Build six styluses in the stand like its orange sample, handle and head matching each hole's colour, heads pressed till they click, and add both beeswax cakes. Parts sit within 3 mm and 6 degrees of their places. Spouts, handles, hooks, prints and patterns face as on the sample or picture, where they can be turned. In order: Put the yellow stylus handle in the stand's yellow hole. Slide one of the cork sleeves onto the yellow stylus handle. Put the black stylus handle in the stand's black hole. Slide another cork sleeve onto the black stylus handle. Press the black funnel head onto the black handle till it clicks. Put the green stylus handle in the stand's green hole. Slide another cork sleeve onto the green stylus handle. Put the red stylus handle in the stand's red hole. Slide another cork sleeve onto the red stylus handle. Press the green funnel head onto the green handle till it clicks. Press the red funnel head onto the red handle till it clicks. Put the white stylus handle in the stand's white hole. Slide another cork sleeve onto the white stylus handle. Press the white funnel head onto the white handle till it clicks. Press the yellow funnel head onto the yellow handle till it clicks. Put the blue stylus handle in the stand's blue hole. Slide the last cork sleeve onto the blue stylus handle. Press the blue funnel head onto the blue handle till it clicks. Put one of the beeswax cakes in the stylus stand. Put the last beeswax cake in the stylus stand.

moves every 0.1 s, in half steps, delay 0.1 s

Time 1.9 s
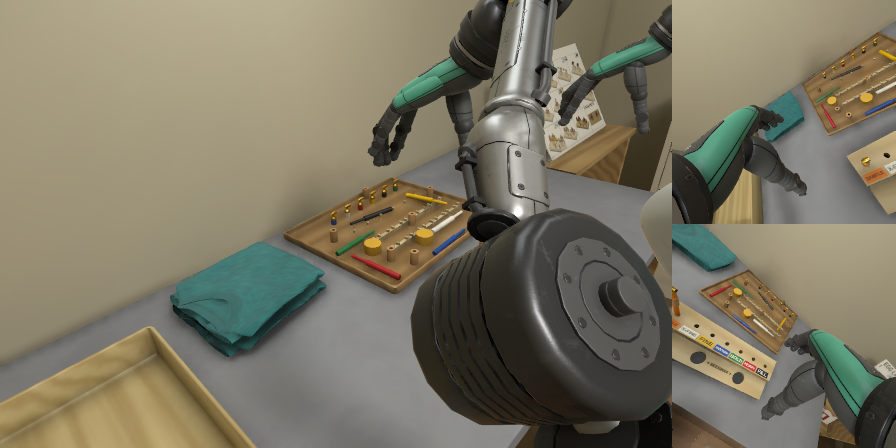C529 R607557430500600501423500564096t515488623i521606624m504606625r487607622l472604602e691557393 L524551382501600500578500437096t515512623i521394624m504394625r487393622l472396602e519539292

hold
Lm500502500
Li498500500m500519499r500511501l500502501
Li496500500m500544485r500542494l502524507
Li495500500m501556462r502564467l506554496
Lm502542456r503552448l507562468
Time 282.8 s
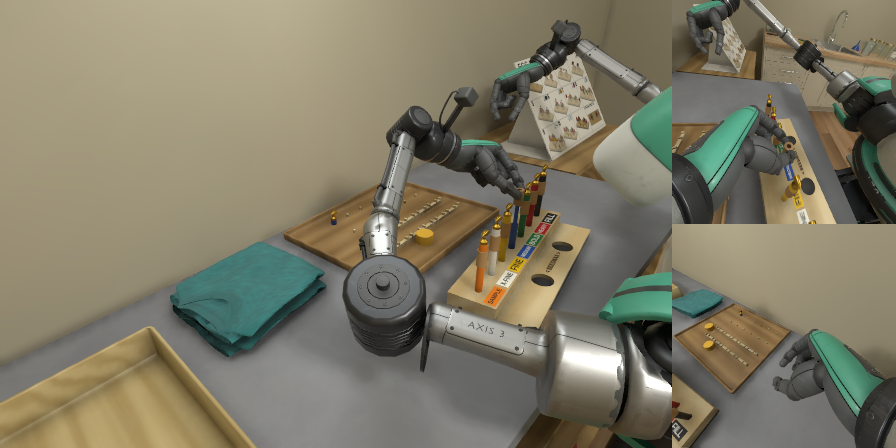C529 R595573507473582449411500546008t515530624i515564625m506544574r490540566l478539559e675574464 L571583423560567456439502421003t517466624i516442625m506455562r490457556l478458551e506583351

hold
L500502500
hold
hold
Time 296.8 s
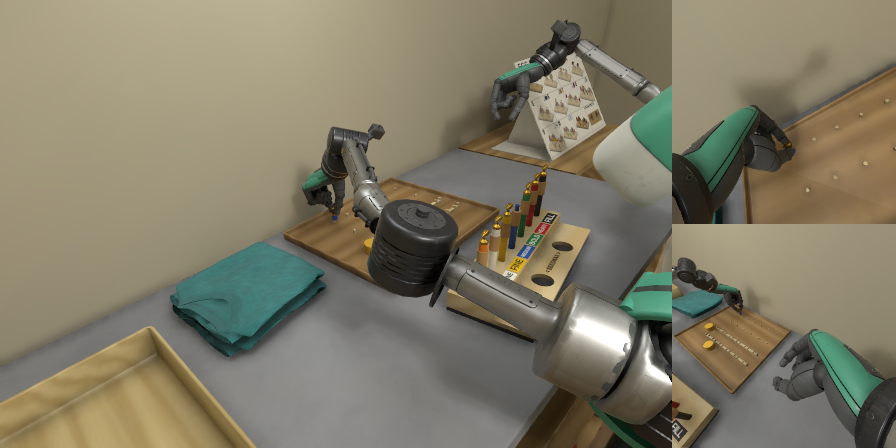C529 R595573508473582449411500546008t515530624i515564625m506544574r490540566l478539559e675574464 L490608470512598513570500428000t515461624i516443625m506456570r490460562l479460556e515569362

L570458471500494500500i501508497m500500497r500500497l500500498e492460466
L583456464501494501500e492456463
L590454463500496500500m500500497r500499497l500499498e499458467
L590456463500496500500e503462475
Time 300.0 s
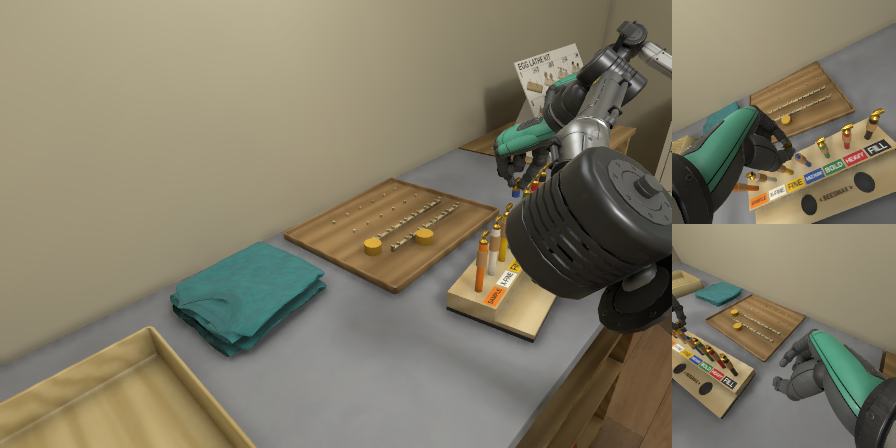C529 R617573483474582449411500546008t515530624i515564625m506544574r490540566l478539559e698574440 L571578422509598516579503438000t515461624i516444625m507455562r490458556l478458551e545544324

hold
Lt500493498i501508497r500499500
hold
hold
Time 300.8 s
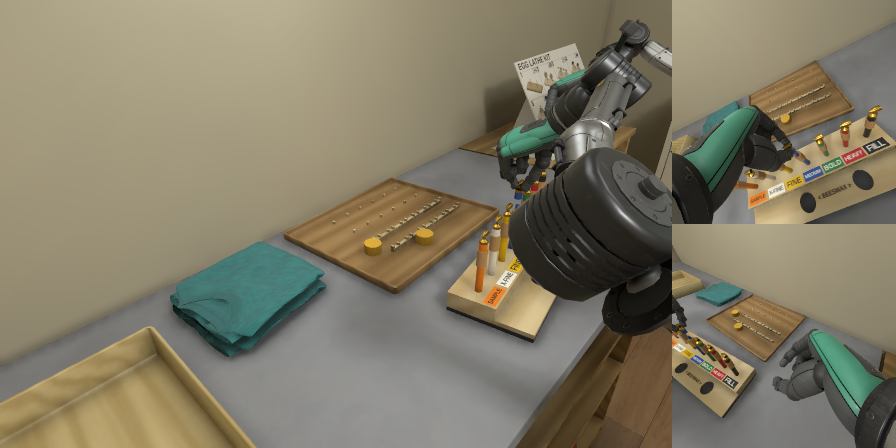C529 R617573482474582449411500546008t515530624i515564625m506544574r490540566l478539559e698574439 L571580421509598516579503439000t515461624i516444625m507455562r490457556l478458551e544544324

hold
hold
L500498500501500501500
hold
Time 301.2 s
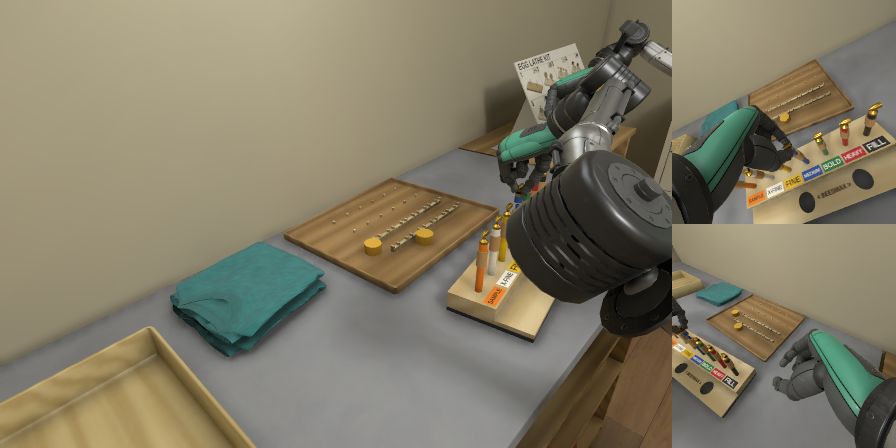C529 R617573482474582449411500546008t515530624i515564625m506544574r490540566l478539559e698574439 L572581421509598516579503438000t515461624i516444625m507455562r490457556l478458551e544545324

hold
L500502500500500497500
L500506500499500496500
L500508500499500496500
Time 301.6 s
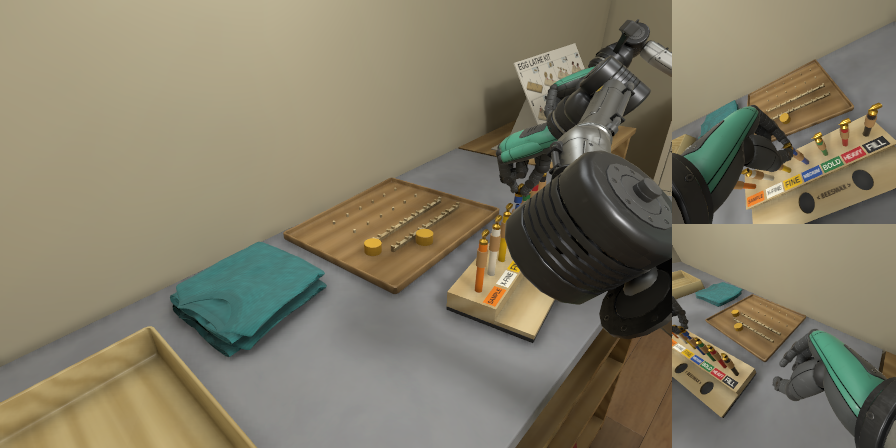C529 R617573482474582449411500546008t515530624i515564625m506544574r490540566l478539559e698574439 L572581421510598516579502438000t515461624i516444625m507455562r490457556l478458551e544545324

L500506500
L500506500
L501506499
hold
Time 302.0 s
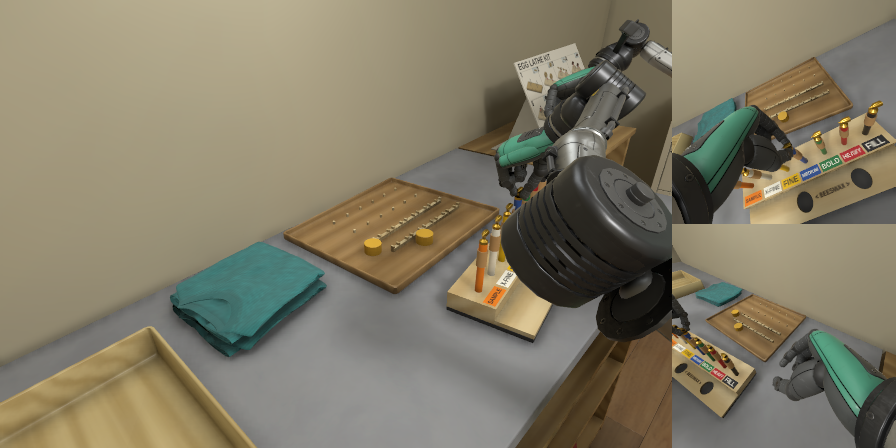C529 R617573482474582449411500546008t515530624i515564625m506544574r490540566l478539559e698574439 L572583421511598516579501438000t515461624i516444625m507455562r490457556l478458551e543546324

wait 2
L500502500500498500500t502488496i502510496
L500506500500494500500t502486495i502512495
L500508500
L500512500
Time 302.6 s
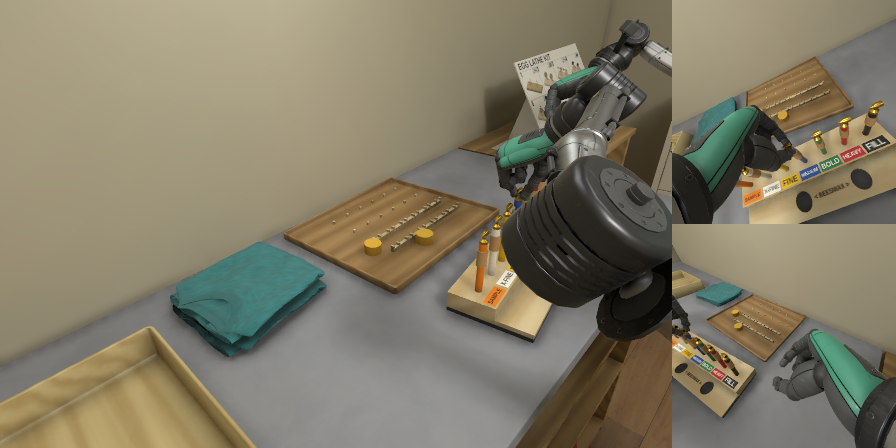C529 R617573482474582449411500546008t515530624i515564625m506544574r490540566l478539559e698574439 L572583421511598516580501440000t515461624i516445625m507455562r490457556l478458551e543546325

L500516500
L500520500
L500520500
L500524500
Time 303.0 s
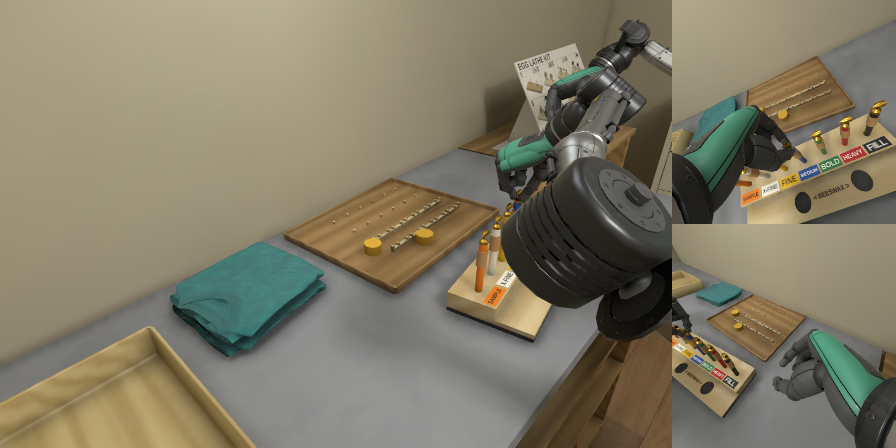C529 R617573482474582449411500546008t515530624i515564625m506544574r490540566l478539559e698574439 L572585421510598517580502441000t515460624i516445624m507455562r490457556l478458551e543546325

L500528500t501494498i501506498m500500501l500501501
L500530500i501505499m500501503r500501502l501501502
L499524501
L501526501m500501504r500501503l501501502
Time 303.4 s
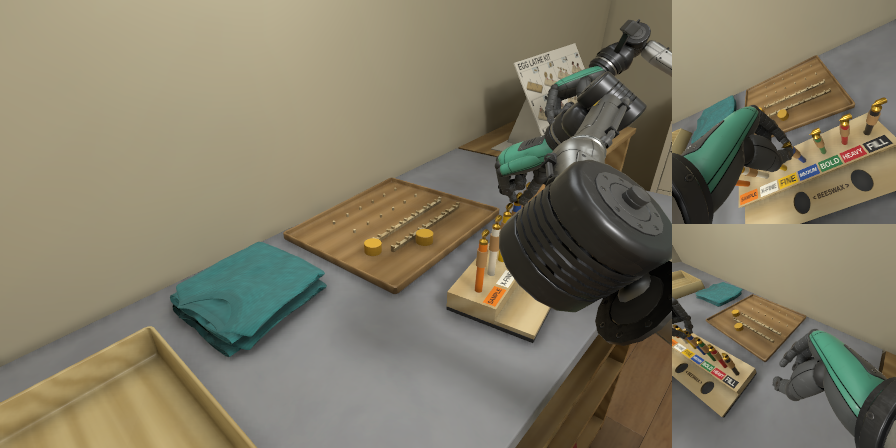C529 R617573482474582449411500546008t515530624i515564625m506544574r490540566l478539559e698574439 L572586421510598517580502441000t515460624i516444625m507455563r490457556l478459552e542547325

hold
hold
L499524501
L499522501
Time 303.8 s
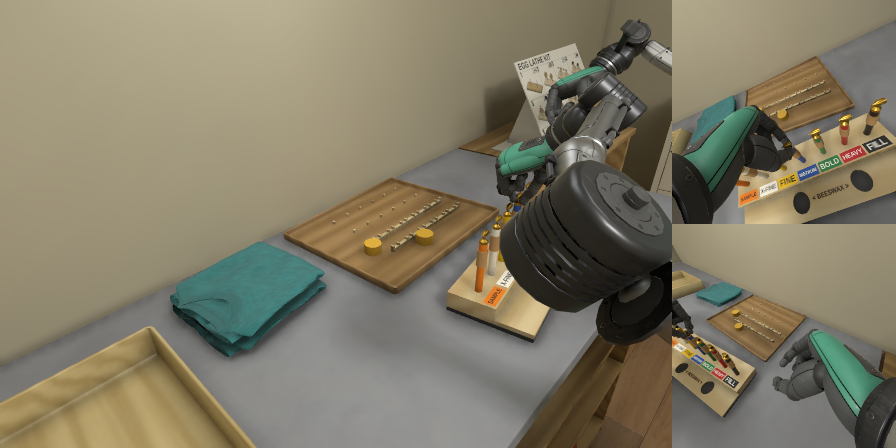C529 R617573482474582449411500546008t515530624i515564625m506544574r490540566l478539559e698574439 L572586421510598518580502441000t516460624i517444625m507456567r490458559l479460554e542547325

L500518500
L500512500
L501508501e504496501
L501502501e506492500
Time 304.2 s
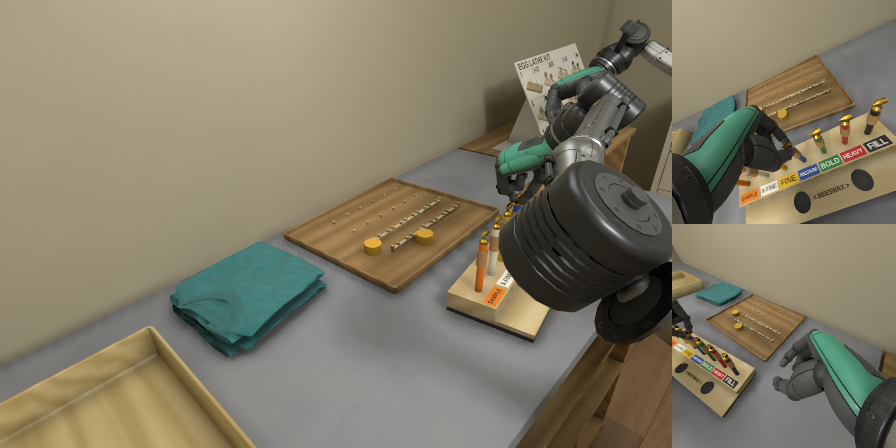C529 R617573482474582449411500546008t515530624i515564625m506544574r490540566l478539559e698574439 L572586421510598517580502441000t516461624i517444625m507456567r490458559l479460554e542547325

L500498500m500500501r500501501l500500501
L500494500
L500494500t501492498i501507498
L501494499t501491497i501508497m500500499r500499499
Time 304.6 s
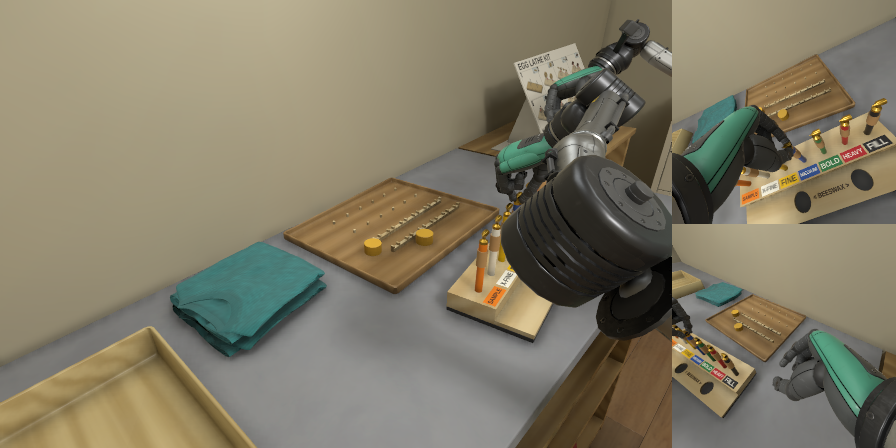C529 R617573482474582449411500546008t515530624i515564625m506544574r490540566l478539559e698574439 L572585421511598516580501441000t515461624i517444625m507456568r490459560l478460554e543546325

L501496499t501490497i501509497m500500498l500500499
Lt501489496i501510496m500500497r500499498l500499498
Lt502487496i502511496r499499498
Lt502486495i502512495m500499498r499499498l500499498
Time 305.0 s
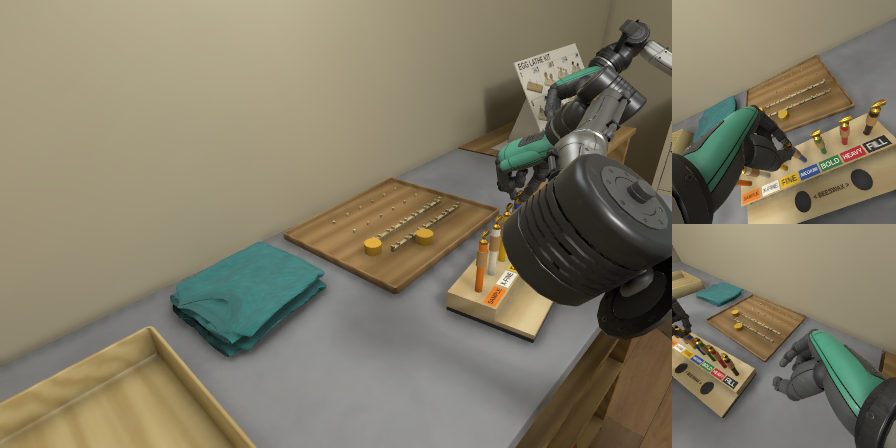C529 R617573482474582449411500546008t515530624i515564625m506544574r490540566l478539559e698574439 L572584421511598516580501441000t515461624i516445625m507456566r490458558l478459553e543545325

L500500500t502488496i502510496m500499498r500499498
L500504500t501491497i501508497m500499498
L500506500500498500500t501492498i501506498
Lt501494498i501505498
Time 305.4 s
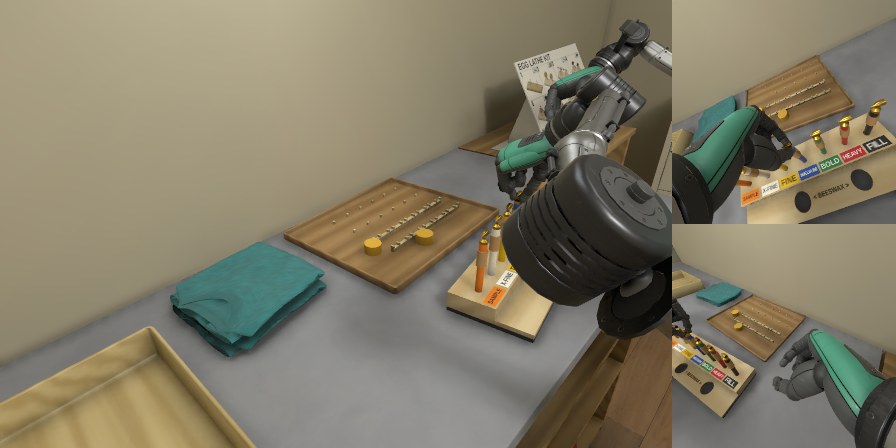C529 R617573482474582449411500546008t515530624i515564625m506544574r490540566l478539559e698574439 L572585421511598516580501441000t515460624i516444625m507455564r490457557l478458552e543546325

hold
Lt501495498i500504498m500501501r500501501
Lt501496499i500504499m500501502l501501501
Lr500501502
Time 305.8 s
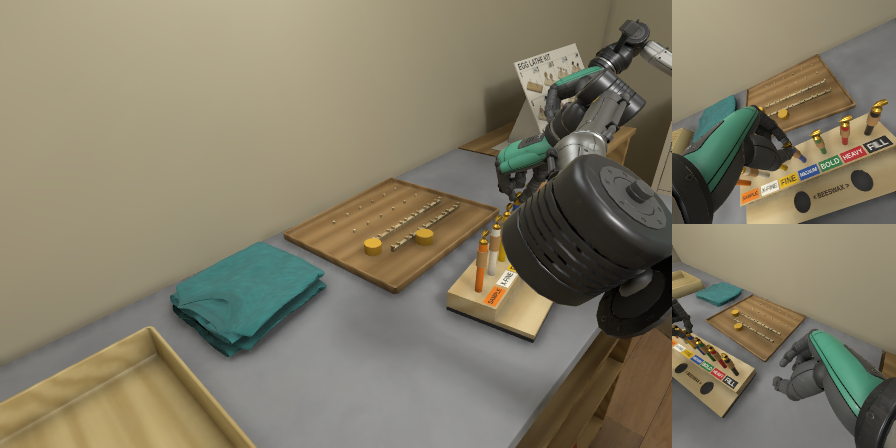C529 R617573482474582449411500546008t515530624i515564625m506544574r490540566l478539559e698574439 L572585421510598516581501441000t515460624i516443625m507456564r490458557l478459552e543546325

R497502497t501497500i500503500 Lt501497499i501503499r500500501
R487504493501506499500t501491500i500509500 Lt500499500i500501500m500500499r500500499l500499500
R476508487501512499500t501486500i500513500 Lt500501500i500499500
R465514481504518499500t500489500 L500498497i500499500
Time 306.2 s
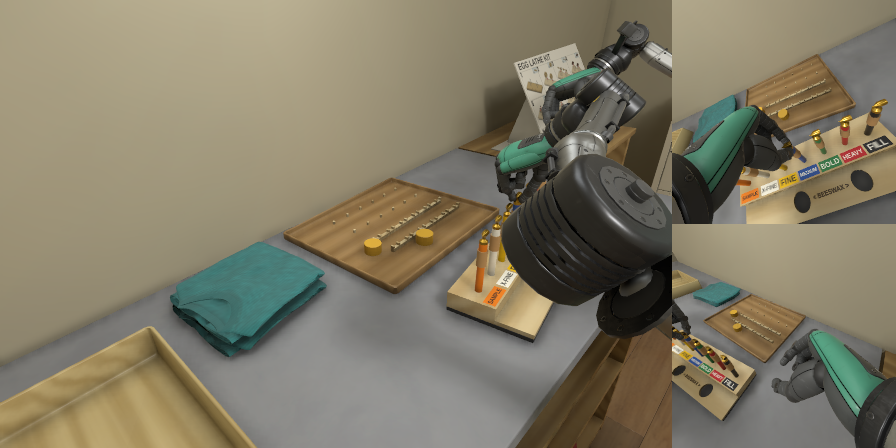C529 R614574481472582451413500550020t515523625i515571625m506544574r490540566l478539559e699575439 L572585421510598516581501441000t515461624i516442625m507456564r490458557l478459552e543546325

R455518477506522497500 L500494497t500502499i500498499l500500499
R444520471507528496500 L499482499t500502500i499497500
R437522466506532494500 L494472494501502499500t500505500i499495500
R434522464506534494500 L479466481504504499500t500504500
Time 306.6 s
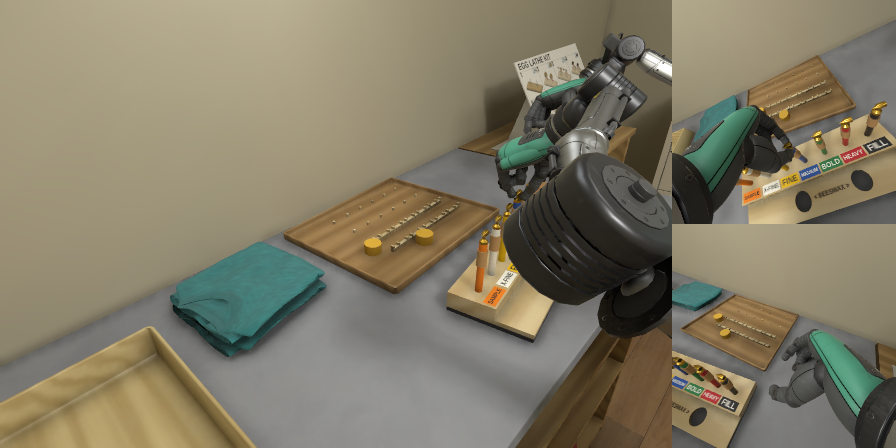C529 R604578477467585459423500564029t515517624i515577625m506544574r490540566l478539559e701576439 L571583421511598516581501441000t515463624i516440625m507456564r490458557l478459551e544545325

R433522465506534494500 L458468468506508497500t500505500i500498500m500500502r500501502l500501501
R433522465506534494500e479484504 L434480455506512494500m500501505r500502503l501503503e457520427
R433524465506534494500e469478505 L419490445509516492500m500500504r500501506l501502505
R433524465504534493500 L413494439510518490500m500502504r500501504l500500504
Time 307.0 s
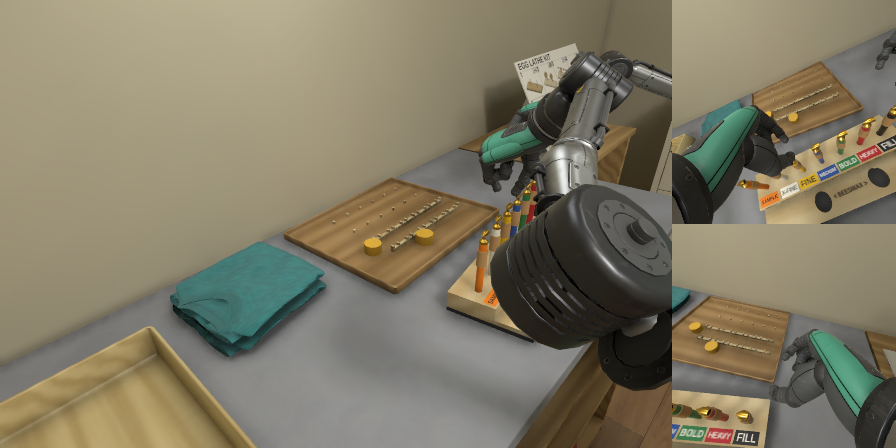C529 R590583470462588472441500581029t515516624i515577625m506544574r490540566l478539559e699574439 L561577414515597519577501436007t515468624i516437625m507457567r491460559l478461553e538547315

R433524465504536493500 L411494439510518490500t500501500m500501504l500500503
R433524465504536493500 L410496442507518490500r500500502
R434524466503534492500 L412494440507518490500l501501503e482548418
R434524466503534492500 L412494440509516489500m499500502r500500502l500500502e490544421
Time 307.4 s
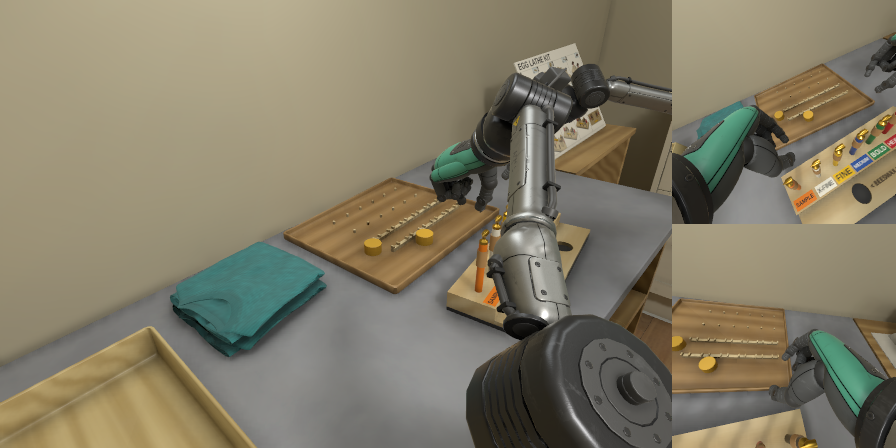C529 R573590462461591487467500594029t515516624i515577625m506544574r490540566l478539559e683568441 L540576399526594524566501425007t515469624i516437625m507458572r491460563l479461558e528561290

R431524466503536492500 L412494441509516489500m499499502r500500502l500500502e494544433
R431524466502536490500 L412496440507518490500e497542448
R431524466500534492500 L411496439506518489500e501532458
R433526468500534492500 L410494442506518489500m500499501r499500501e502526468
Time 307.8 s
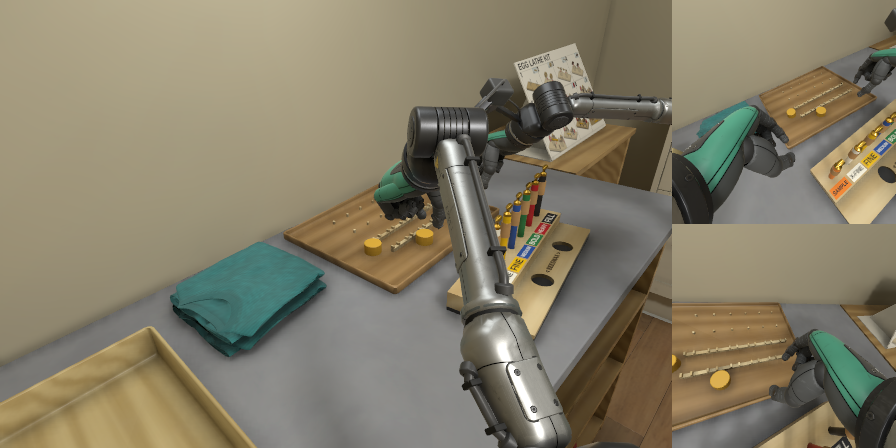C529 R558595455465594497493500600029t515516624i515577625m506544574r490540566l478539559e661563438 L521575386537589525556500417007t515469624i516437625m506457573r491460565l478461559e527570278

R433524468500534492500 L410494442506518489500e502520479
R433524468500534492500 L413496442506518489500
R434524466500532492500 L415494443506518489500
R441522471500528494500 L424496451504516490500
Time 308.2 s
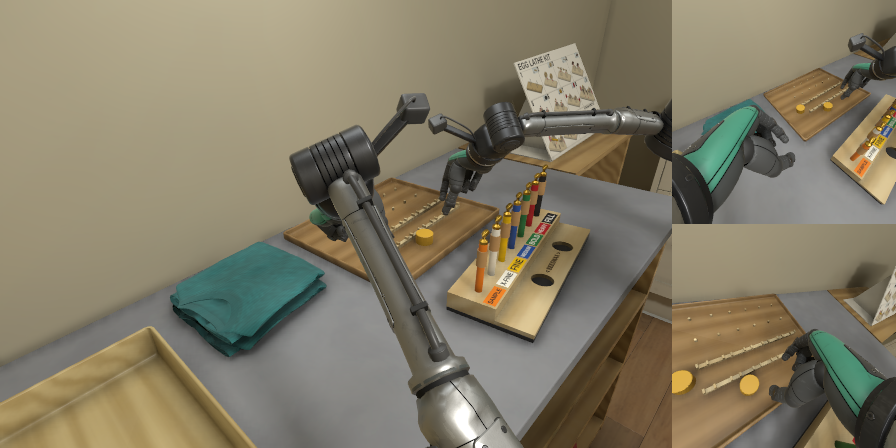C529 R546600450471596504515500599029t515516624i515577625m506544574r490540566l478539559e644563430 L504574375547585524546500411008t515469624i516437625m506456574r490460566l478461560e527573275

R452520477500522494500e423510441 L438498459504512493500
R472522485500514497500e454508461 L458498471501508496500
R489522494500508500500 L473500481500504497500
R499514501 L489500491500502500500
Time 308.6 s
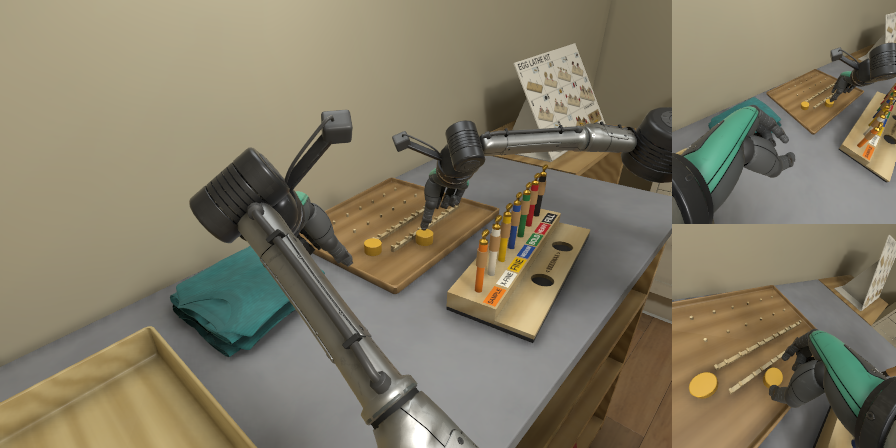C529 R537605445475597508529500596029t515516624i515577625m506544574r490540566l478539559e627565419 L492574367553582523539500408008t515469624i516437625m506456574r490460566l478461560e526573279

R500504500
R501498499500500500500
R501498499
R500502500
R500514500
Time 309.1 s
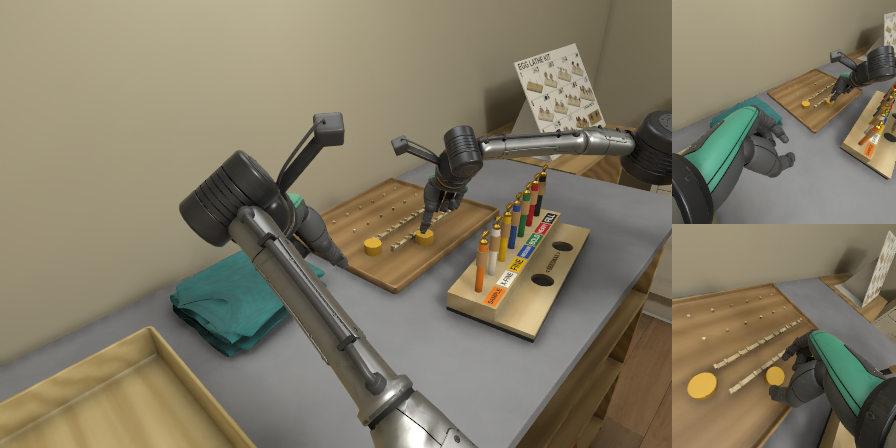C529 R537606446475597508530500595029t515516624i515577625m506544574r490540566l478539559e626566418 L491574366553582522538500408008t515469624i516437625m506456574r490460566l478461560e526573279

R500524500
R501526499
R501524499
R501518501
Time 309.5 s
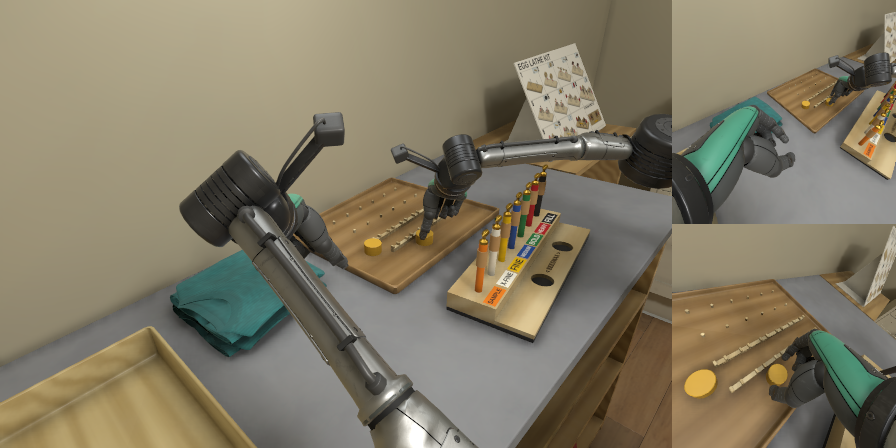C529 R537610445475597508530500595029t515516624i515577625m506544574r490540566l478539559e626568419 L491574366553582522538500408008t515469624i516437625m506456574r490460566l478461560e526573279

R501514501
hold
hold
hold
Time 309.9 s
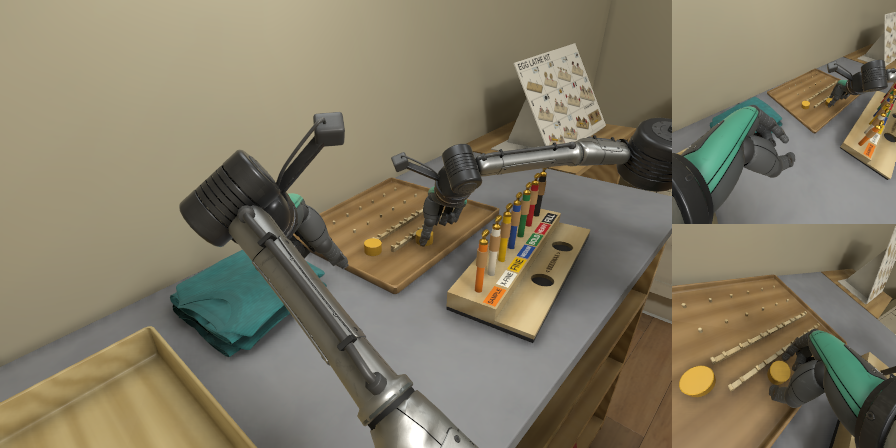C529 R537613446475597508530500595029t515516624i515577625m506544574r490540566l478539559e627569420 L491574366553582522538500408008t515469624i516437625m506456574r490460566l478461560e526573279

Rt500504500i500497500
Rt500506500i500495500
hold
Rt500505500i500495500
Rt500504500i500495500
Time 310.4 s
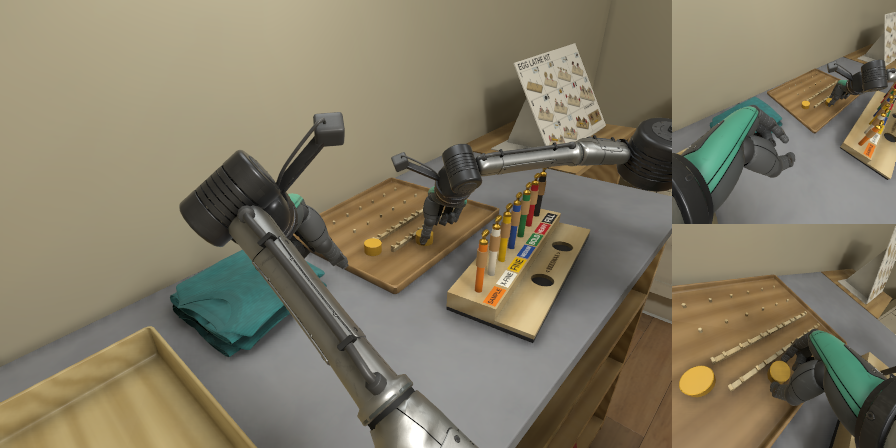C529 R537613446475597508530500595020t515523625i515571626m506544574r490540566l478539559e627569420 L491574366553582522538500408008t515469624i516437625m506456574r490460566l478461560e526573279

Rt500504500i500495500
Rt500502499i500497499
Rt500507498i500493498m500500498r500500499l501500499
Rt501511497i501489497m500500497r500500497l501500497
Rm500500497
R501496499t501511498m500500497r500500497
R500486500m500500497r500500497l501501497
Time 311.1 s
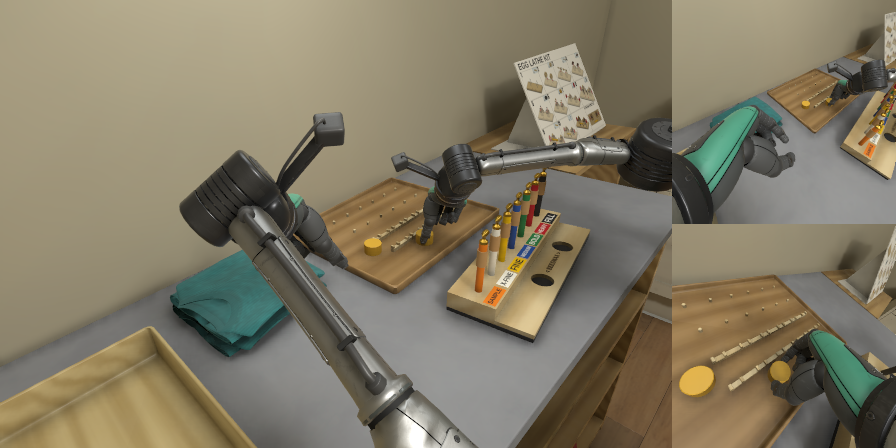C529 R537613446475597508530500595018t515524624i515570625m506544571r490540563l479539557e627569420 L491574366553582522538500408008t515469624i516437625m506456574r490460566l478461560e526573279

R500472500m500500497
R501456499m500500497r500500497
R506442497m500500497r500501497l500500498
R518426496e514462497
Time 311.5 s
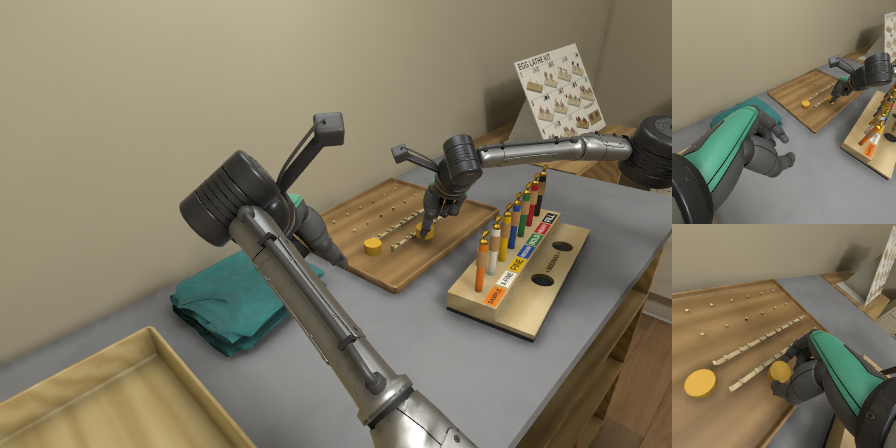C529 R537606446475597508530500595018t515524624i515570625m506544567r490540560l479540554e627566419 L491574366553582522538500408008t515469624i516437625m506456574r490460566l478461560e526573279

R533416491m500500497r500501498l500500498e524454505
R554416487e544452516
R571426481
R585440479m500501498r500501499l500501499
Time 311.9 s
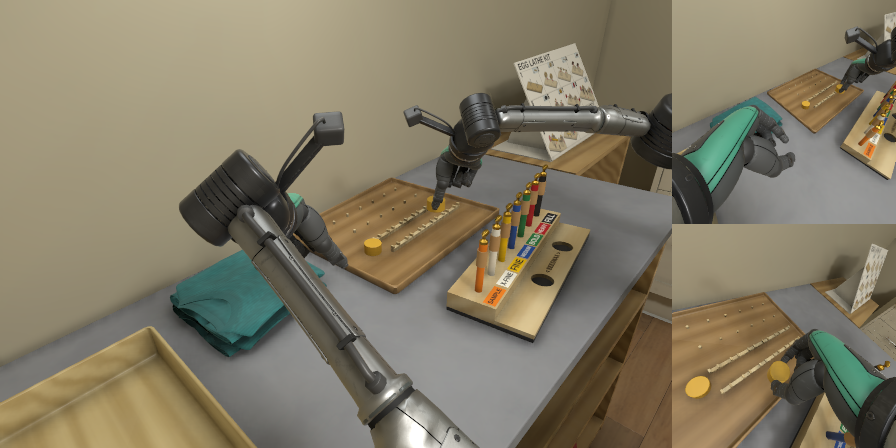C529 R546589443475596508530500595017t515525624i515569625m506544564r490541558l479540552e636557422 L491574366553582522538500408008t515469624i516437625m506456574r490460566l478461560e526574279

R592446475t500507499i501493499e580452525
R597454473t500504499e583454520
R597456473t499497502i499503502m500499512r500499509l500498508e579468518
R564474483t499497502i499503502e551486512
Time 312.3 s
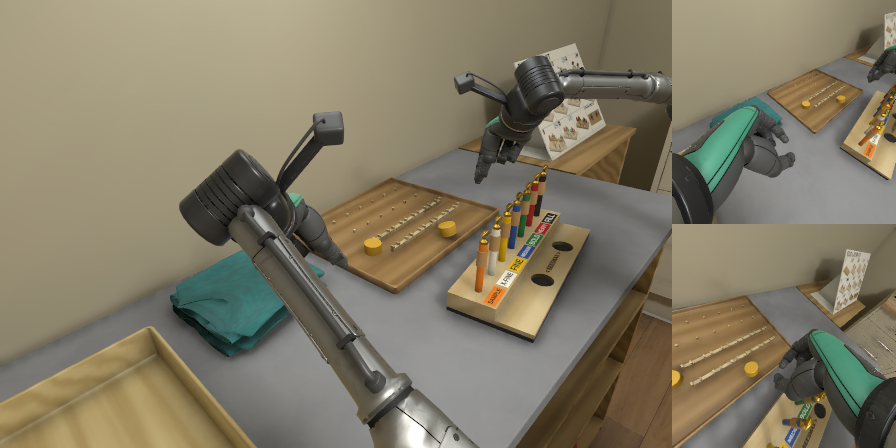C529 R566578438474596508530500595001t516536622i517558623m506545563r490542557l479541551e654548428 L491574366553582522538501408008t515469624i516437625m506456574r490460566l478461560e526573279

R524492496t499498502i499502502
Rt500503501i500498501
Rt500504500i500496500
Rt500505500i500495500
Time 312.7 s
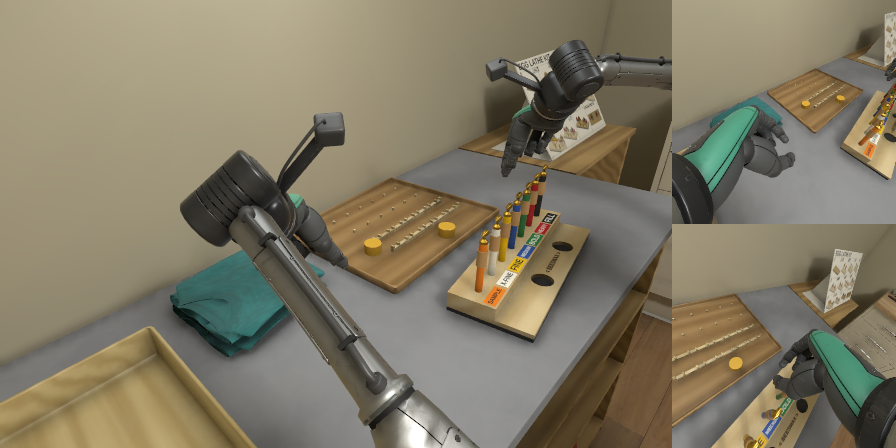C529 R571576437475596508530500595004t515533624i516561625m506543574r490541566l478539559e656548428 L491574366553582522538500408008t515469624i516437625m506456574r490460566l478461560e526573279

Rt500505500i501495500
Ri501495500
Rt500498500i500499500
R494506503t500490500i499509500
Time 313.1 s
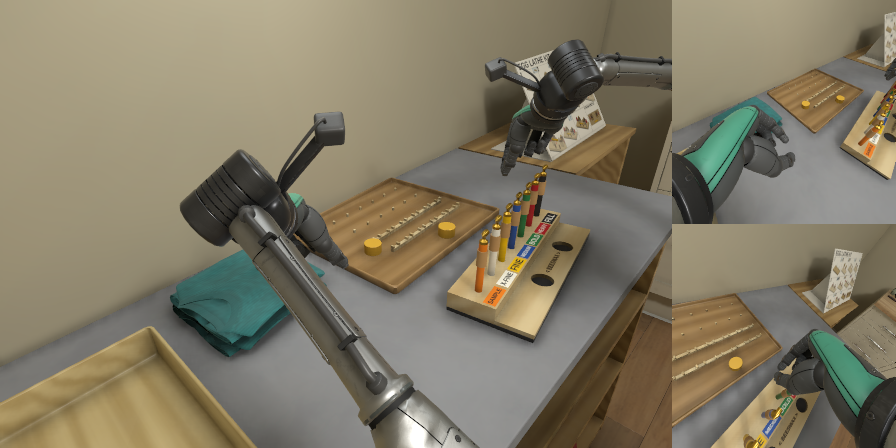C529 R571576436475597508530500595000t515539624i516556626m506544575r490541566l478539559e656548428 L491574366553582522538500408008t515469624i516437625m506456574r490460566l478461560e526573279

R487516510t500485500i499515500
R477530517t500482500i499519500
R467542523t500485500i499515500
R457552530 L500500500
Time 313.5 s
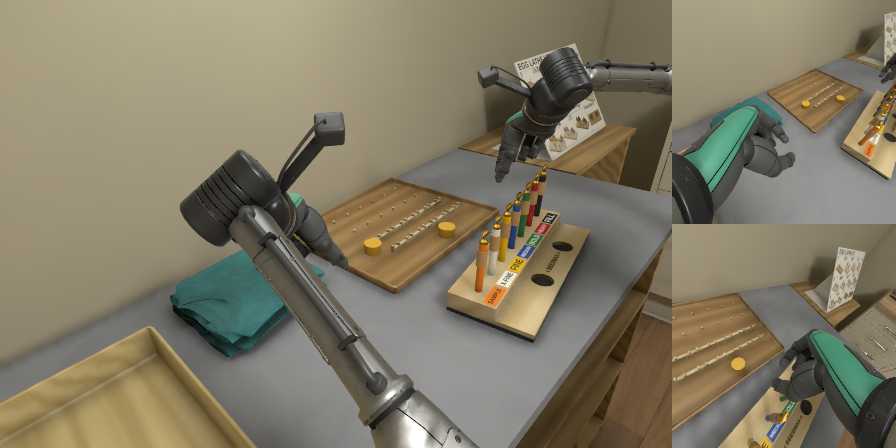C529 R567581439475597508530500595020t515523625i515571626m506544575r490541566l478539559e652551429 L491574366553582522538500408008t515469624i516437625m506456574r490460566l478461560e526573279

R451560533
R448564536
R450564537e462530495
R456558532e463522491
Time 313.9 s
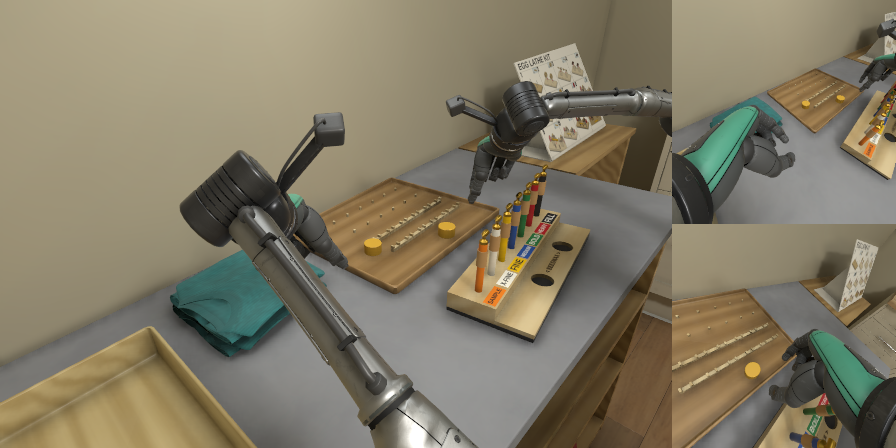C529 R557594447476597507530500595029t515516624i515577626m506544575r490541566l478539559e644557428 L491574366553582522538500408008t515469624i516437625m506456574r490460566l478461560e526573279

R463550525
R479538515
R491530506
R499516501
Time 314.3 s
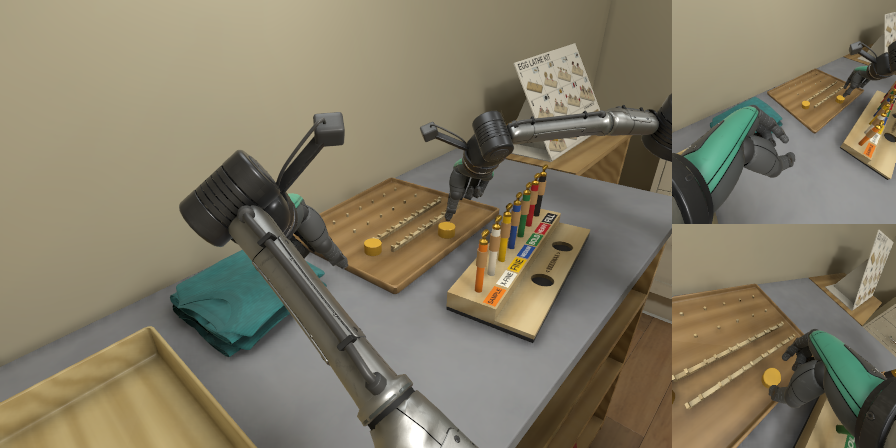C529 R550604451476597508530500595030t515516624i515577626m506544575r490541566l478539559e639562427 L491574366553582522538500408008t515469624i516437625m506456574r490460566l478461560e526573279

hold
hold
R500510500
R500524500
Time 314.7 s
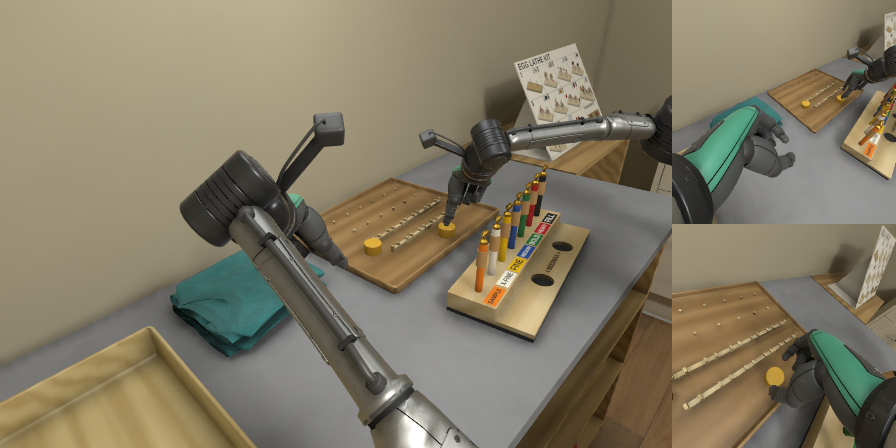C529 R550606451475597508530500595030t515516624i515577626m506544575r490541566l478539559e639562428 L491574366553582522538500408008t515469624i516437625m506456574r490460566l478461560e526573279

R500530500
R501526499
R501520499
R501514499
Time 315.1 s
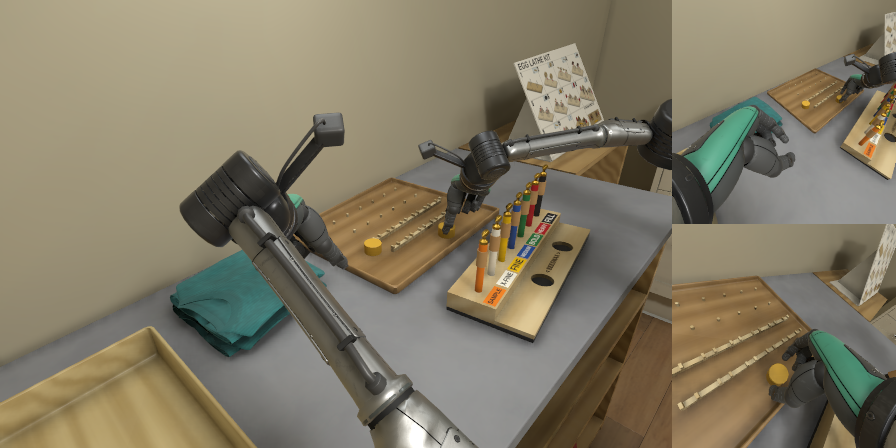C529 R550611452475597508530500595030t515516624i515577626m506544575r490541566l478539559e639565428 L491574366553582522538500408008t515469624i516437625m506456574r490460566l478461560e526573279

hold
R501502501
hold
hold
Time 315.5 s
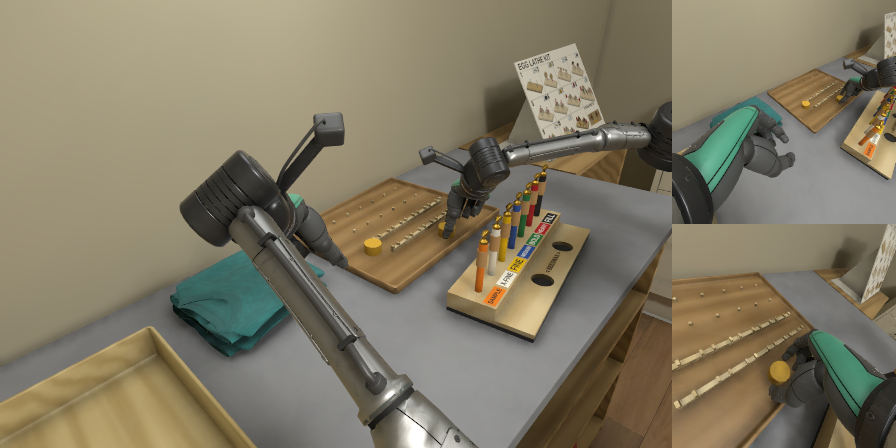C529 R550613452475597508530500595030t515516624i515577626m506544575r490541566l478539559e639565429 L491574366553582522538500408008t515469624i516437625m506456574r490460566l478461560e526573279

Rt500504500i500497500
Rt500507500i500494500
hold
Rt500505500i500494500
Rt500504500i500494500
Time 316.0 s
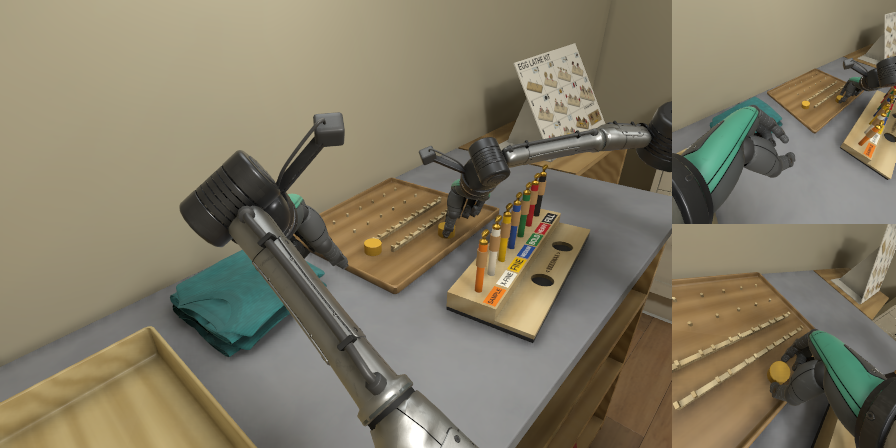C529 R550614452475597508530500595021t515522625i515572626m506544575r490541566l478539559e639565429 L491574366553582522538500408008t515469624i516437625m506456574r490460566l478461560e526573279

Rt499500500i500498500
Rt500504499i501495499m500500499
Rt500509498i501491498m500500497r500500497l501501498
R501498499t501512497i501488497
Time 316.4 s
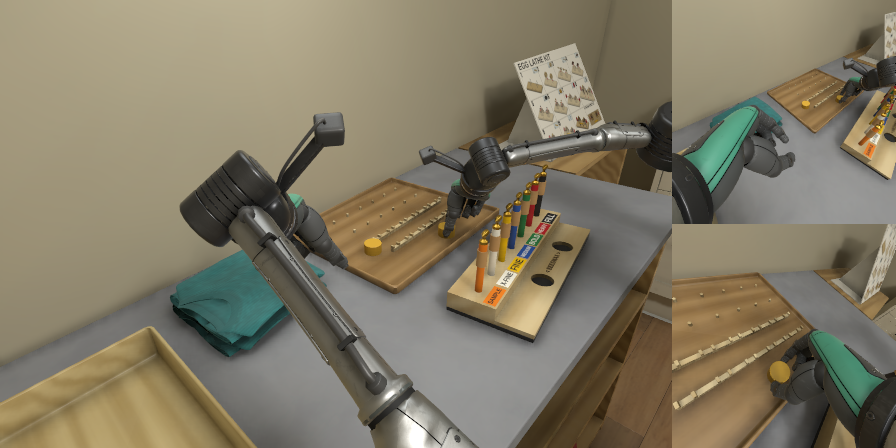C529 R550614452475597508530500595019t515523624i515570626m506544573r490541565l479539559e639565429 L491574366553582522538500408008t515469624i516437625m506456574r490460566l478461560e526573279

R501488499i501489497m500500497l501501497
R500474500t501512497i501488497m500500497r500500497
R500462500m500500497l500500498
R500450500m500500497r500500497l500500498e502474490
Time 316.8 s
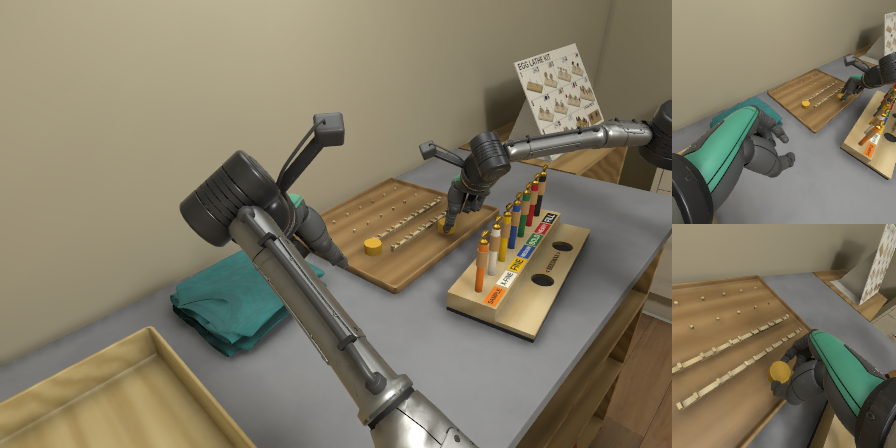C529 R550609452475597508530500595018t515524624i515569625m507544570r491541562l479540556e639564428 L491574366553582522538500408008t515469624i516437625m506456574r490460566l478461560e526573279

R499432499
R501416499t501512498m500500497r499500497l500501498
R507406496
R516402493m500500497r500501497l500501498
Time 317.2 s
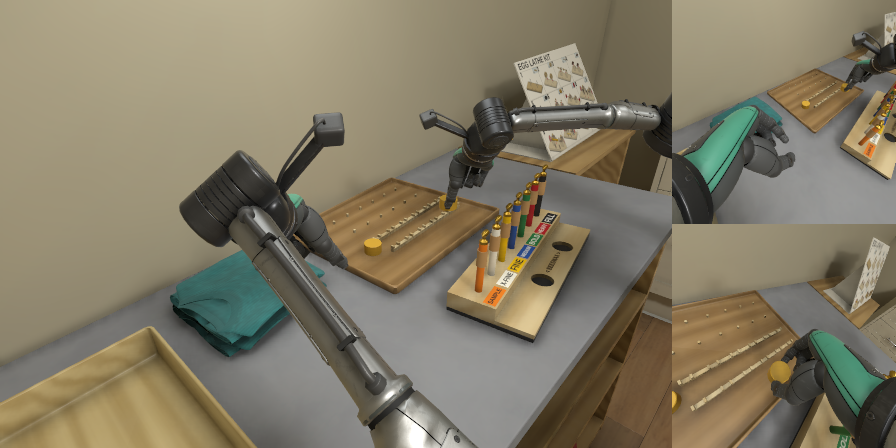C529 R550595451475597508530500595018t515523624i514569625m507544567r490541559l479540554e639559426 L491574366553582522538500408008t515469624i516437625m506456574r490460566l478461560e526573279

R534410484e528458492
R557426476m500501498r500501498l500501498e548458504
R577446467
R588468462
